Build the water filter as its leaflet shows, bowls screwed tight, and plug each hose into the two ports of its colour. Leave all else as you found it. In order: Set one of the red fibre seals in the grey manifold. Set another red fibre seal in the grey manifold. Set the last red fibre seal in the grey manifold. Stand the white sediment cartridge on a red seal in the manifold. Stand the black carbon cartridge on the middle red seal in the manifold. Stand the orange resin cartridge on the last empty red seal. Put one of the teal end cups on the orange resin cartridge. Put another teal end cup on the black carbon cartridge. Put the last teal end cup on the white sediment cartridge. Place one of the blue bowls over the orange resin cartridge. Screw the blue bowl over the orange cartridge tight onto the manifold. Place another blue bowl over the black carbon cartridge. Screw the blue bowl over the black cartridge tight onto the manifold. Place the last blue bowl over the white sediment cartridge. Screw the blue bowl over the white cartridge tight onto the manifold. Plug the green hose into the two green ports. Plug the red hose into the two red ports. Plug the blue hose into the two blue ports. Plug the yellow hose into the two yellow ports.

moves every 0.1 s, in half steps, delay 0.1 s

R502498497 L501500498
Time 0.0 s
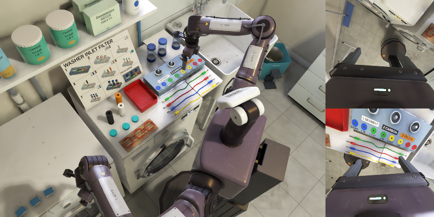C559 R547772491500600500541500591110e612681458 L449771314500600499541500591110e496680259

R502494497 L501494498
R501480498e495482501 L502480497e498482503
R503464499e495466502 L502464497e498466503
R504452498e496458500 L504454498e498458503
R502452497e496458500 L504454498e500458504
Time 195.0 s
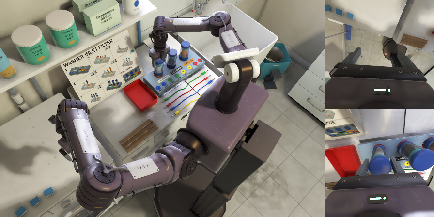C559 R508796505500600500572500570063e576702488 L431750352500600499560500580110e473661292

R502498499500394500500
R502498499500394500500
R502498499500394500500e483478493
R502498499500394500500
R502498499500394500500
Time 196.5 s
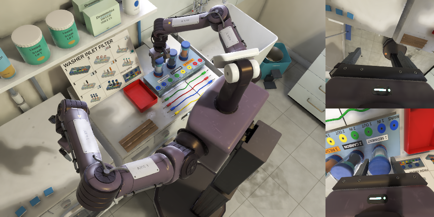C559 R508796505500600500423500437063e573694486 L431750352500600499560500580110e473661292

R500498500500394500500e490500497
R502498499500394500500e494506500
R504500499500394500500e496510501
R502498501500392500500
R504500499500392500500e492502498
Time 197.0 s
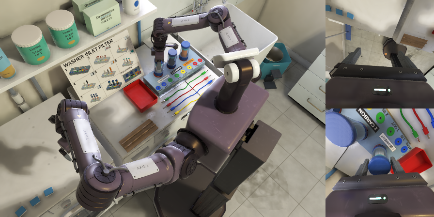C559 R508796505500600500513500401063e573694486 L431750352500600500560500580110e473661292

R501498498500394500500
R502500499500394500500
R502498499500398500477
R502498499500426500500
R502498499500456500500
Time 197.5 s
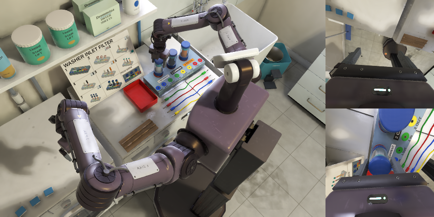C559 R508796505501600500591500459063e572691485 L431750352500600499560500580110e473661292

R502498499500480500500
hold
hold
hold
hold
R502498499500546500500
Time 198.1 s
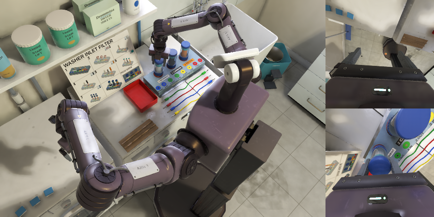C559 R508796505501600500598500478055e571690485 L431750352500600499560500580110e473661292

R502498499500590500500
R502498499499604502500
R502498499499606502500
R502498499500606500500
R502498499500606500500
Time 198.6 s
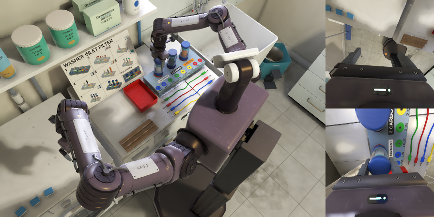C559 R508796505501600500557500418055e573695486 L431750352500600499560500580110e473661292

R502498499500606500500
R502498499500606500500
R502498499500606500500e496516499
R502498499502606501500
R502498499502606501500e496508499
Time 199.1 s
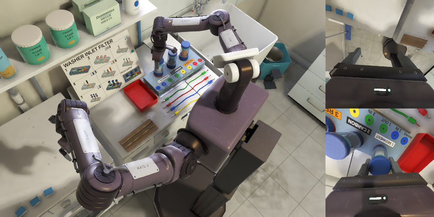C559 R508796505500600499460499408055e575701487 L431750352500600499560500580110e473661292

R502498499502606501500e494502498
R502498499502606501500
R503498497502606501500e492502498 Le497498510
R503498497500606500500
R503498497500606500500e490500497 Le497500510
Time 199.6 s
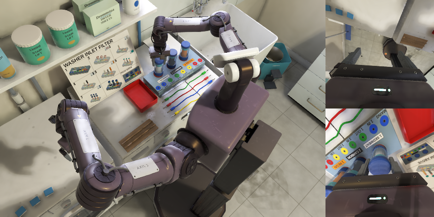C559 R508796505500600499401500486055e576702488 L431750352500600499560500580110e473661292

R503498497500606500500
R501498498501606498500e490502497 Le495500509
R501498498501606498500e488500497 Le495498509
R501498498500606500500e488498497 Le495500509
R501498498500606500500
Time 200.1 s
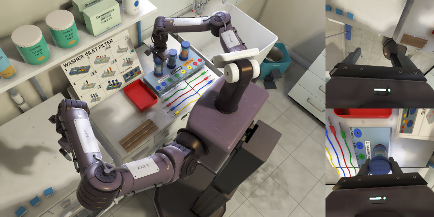C559 R508796505499600500435500576055e576702488 L431750352500600499560500580110e473661292

R501498498500606500500e490506497 Le496500505
R501498498500606500500e487498496 Le496500505
R501498498500606500500e490500499
R501498498500606500500e488500497 Le496502507
R501498498500606500500
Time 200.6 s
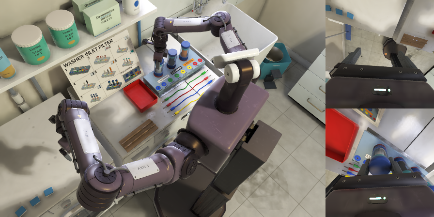C559 R508797505500600501531500595055e576703488 L431750352500600499560500580110e473661292

R501498498500606500500
R502498499500600500510e492514500
R502498499500574500508
R502498499500546500500
R502498499500522500500
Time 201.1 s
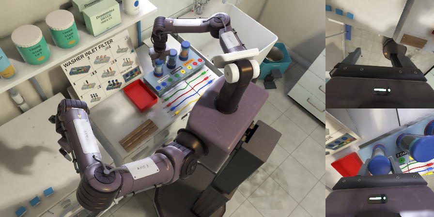C559 R508797505500600501594500534055e577705488 L431750352500600499560500580110e473661292

hold
R502500499
hold
hold
hold
R502498499500454500500
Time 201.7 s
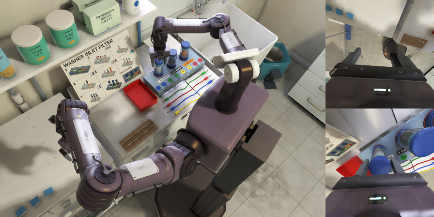C559 R508797505500600501597500525063e576706488 L431750352500600499560500580110e473662292

R502498499500408500500e488478499
R501498498500394500500e483466495
R502498499500394500500
R502498499500394500500
R502498499500394500500
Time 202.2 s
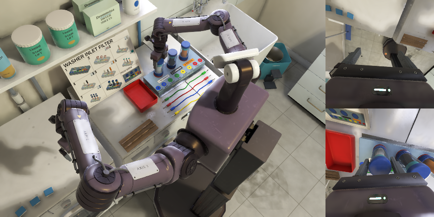C559 R508797505500600501545499589063e575700487 L431750352500600499560500580110e473661292

R502498499500394500500
R502498499500394500500
R502498499500394500500e481478492
R502498499500394500500
R502498499500394500500e490498497
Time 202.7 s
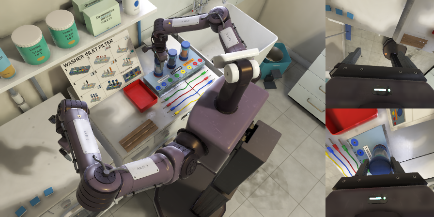C559 R508797505500600500448500585063e574695487 L431750352500600499560500580110e473662292

R502500499500394500500
R504500501500394500500e494506498
R502498499500394500500
R504498499500394500500e494504498
R502496499500392500500e496508501
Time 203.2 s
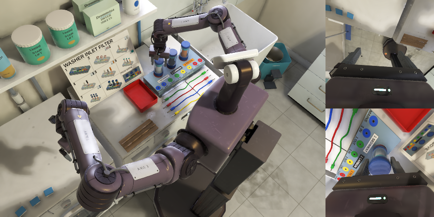C559 R508797505500600500400500500063e573694486 L431750352500600499560500580110e473662292

R504500499500394500500
R502500499499394502500e490500497
R501498498500394500500e492504498
R502498499500394500500e492504498
R502498499500394500500e492500498
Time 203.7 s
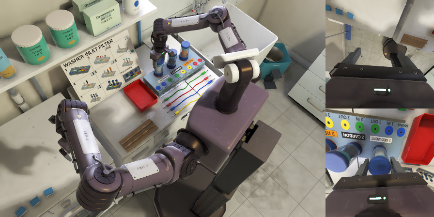C559 R508797505501600499448500415063e573695486 L431750352500600499560500580110e473662292

R502498499500394500500e492502498
R502498499499392502500e494504498
R502500499499394502500e494502498
R502498501500394500500e492502498
R502498499500394500500
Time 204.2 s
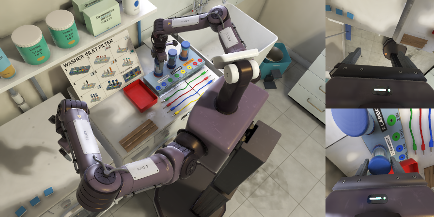C559 R508797505500600500545500411063e573694486 L431750352500600499560500580110e473662292

R502500499500394500500
R502498499500398500477
R504498499500424500500
R502498499500456500500
R502500499500480500500
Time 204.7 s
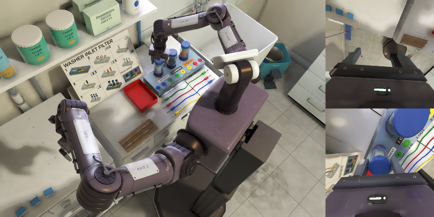C559 R508797505500600500597500475063e572691485 L431750352500600499560500580110e473662292

hold
hold
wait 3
R502498501500546500500
R502500501500592500500
R502500501500606500500
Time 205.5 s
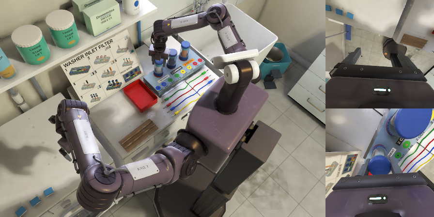C559 R508797505501600500594499467054e572691485 L431750352500600500560500580110e473662292

R502500499500606500500
R502500499500606500500
R502500499500606500500
R504500499500608500500
R504500499500608500500
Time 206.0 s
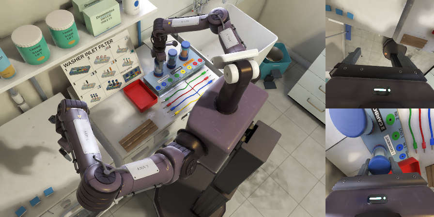C559 R508797505500600500522499402054e574698487 L431750352500600499560500580110e473662292

R502500499500606500500
R503500497500606500500
R503500497500608500500e494508500
R503500497500606500500
R503500497500606500500e494506498
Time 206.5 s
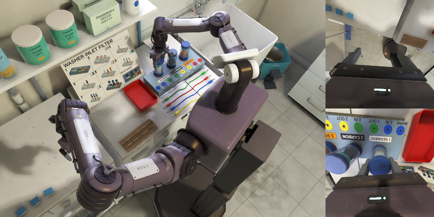C559 R508797505500600499428499431054e576703487 L431750352500600499560500580110e473661292

R503500497500606500500e492500500
R503500497500606500500e492498498
R503500497500606500500e492500500
R501500496500608500500
R501498496500608500500e490500499
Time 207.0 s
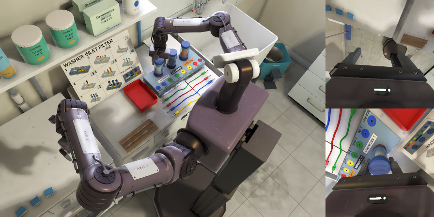C559 R508797505499600500403500525054e576703488 L431750352500600499560500580110e473662292

R501500496500606500500
R501500496500606500500e490502499
R501500498500606500500
R501500498500606500500e491498495
R501500498500608500500
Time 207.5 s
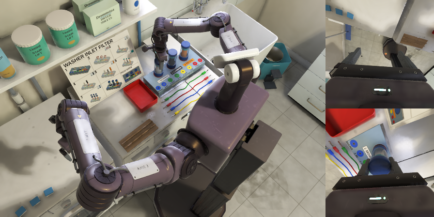C559 R508797505500600500471500596054e576704488 L431750352500600499560500580110e473662292

R501500498500608500500e488500499
R501500498500606500500e488496497
R501500498500606500500
R501500498500608500500e490502497
R500500500500604500500
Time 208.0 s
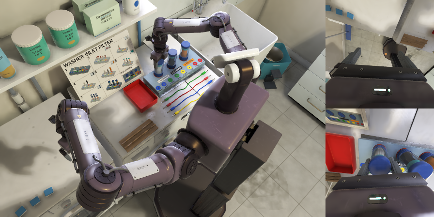C559 R508798505500600500565500576054e576704487 L431750352500600499560500580110e473661292

R502498499502574501500
R502498499502532501500
hold
hold
R502498499500512500516
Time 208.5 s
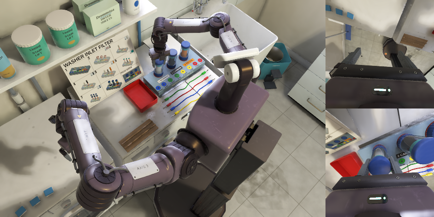C559 R508798505500600500591500540054e576704488 L431750352500600499560500580110e473661292

hold
hold
hold
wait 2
R501496498
R501482498
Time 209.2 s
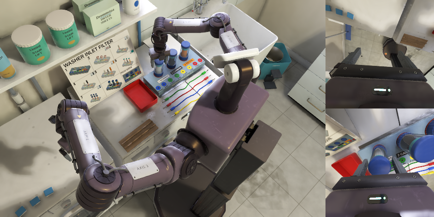C559 R508797505500600500593500537070e576704488 L431750352500600499560500580110e473661292

R502462499
R504444499e500464500
R502436499e493450496
R502446499e493452494
R502462499
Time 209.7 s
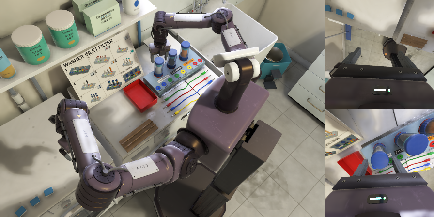C559 R508787505500600500593500536070e577697488 L431750352500600499560500580110e473661292

R501478498
hold
hold
hold
hold
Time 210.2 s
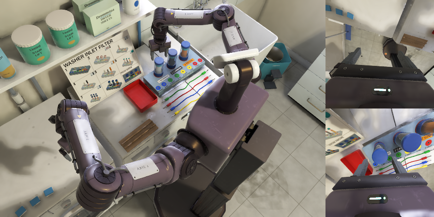C559 R508782505500600500593500536070e577693487 L431750352500600499560500580110e473662292

B499494497
B496484493
B493473488
B490463483
B488454479
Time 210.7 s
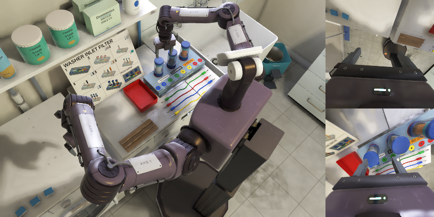C559 R518781511501600500594499533070e585693491 L437750360501600500562500578110e477662298

B487447476
B486444475
B485443474
B485443474
B486446475
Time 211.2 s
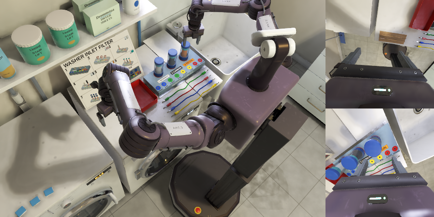C559 R558782536500600500597500524070e621693508 L463750393500600499570500572110e495662325

B487451478
B489457481
B491465484
B494476489
B497487494
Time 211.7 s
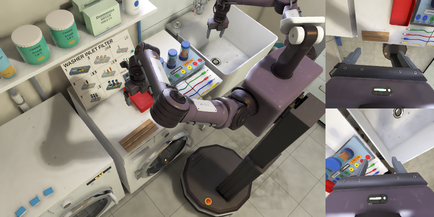C559 R593782552500600500599500517070e654693519 L487749417499600499575501566110e514662348

hold
hold
hold
hold
hold
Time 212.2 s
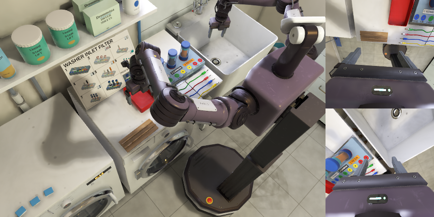C559 R593782552500600500599500516070e658693521 L487750417500600500575500566110e516662350

hold
hold
hold
hold
hold
